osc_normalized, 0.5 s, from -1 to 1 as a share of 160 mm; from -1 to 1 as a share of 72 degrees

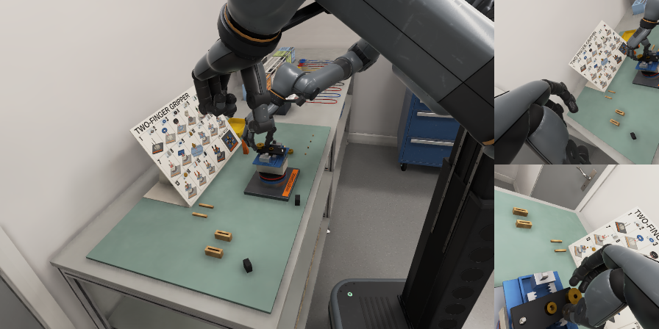R 486 -147 161, 3 0 -100, 92 40 3, 27, tips 17 25 123, 25 68 125, 6 69 124, -13 40 67. L 482 316 463, 0 -1 -100, -70 71 0, 32, tips 17 -13 109, 27 -79 110, 6 -44 75, -13 -40 67. Base. Camera 424 713 660, 11 -83 -55, -99 -7 -9

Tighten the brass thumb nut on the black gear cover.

[0.001, -0.012, 0.001, -0.008, 0.004, 0.730, 0.43, 0.000, 0.000, 0.000, 0.000, 0.000, 0.000, 0.000, 0.000, 0.000, 0.000, 0.000, 0.000, 0.000, 0.000, 0.000, 0.000, 0.000, 0.000, 0.34, 0.000, 0.000, 0.000, 0.000, 0.000, 0.000, 0.000, 0.000, 0.000, 0.000, 0.000, 0.000, 0.000, 0.000, 0.000]
